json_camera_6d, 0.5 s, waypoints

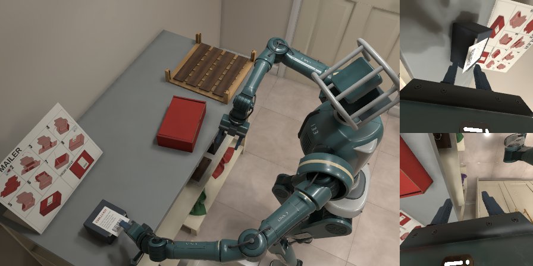R 113 42 1529, -24 74 63, 93 35 -7, 70. L -266 343 1353, -64 -15 75, -45 -73 -52, 36. Base. Camera 1365, 0 -61 -79
{"right": {"position": [0.113, 0.042, 1.529], "rotation": [0.270, -0.572, 0.774, 0.934, 0.352, -0.065], "gripper": 0.070}, "left": {"position": [-0.266, 0.343, 1.353], "rotation": [-0.626, 0.670, -0.399, -0.446, -0.727, -0.521], "gripper": 0.036}, "base": [0.000, 0.000, 0.000]}

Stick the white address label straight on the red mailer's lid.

{"right": {"position": [0.113, 0.042, 1.529], "rotation": [0.270, -0.572, 0.775, 0.934, 0.352, -0.065], "gripper": 0.070}, "left": {"position": [-0.282, 0.334, 1.360], "rotation": [-0.627, 0.670, -0.399, -0.446, -0.728, -0.521], "gripper": 0.010}, "base": [0.000, 0.000, 0.000]}
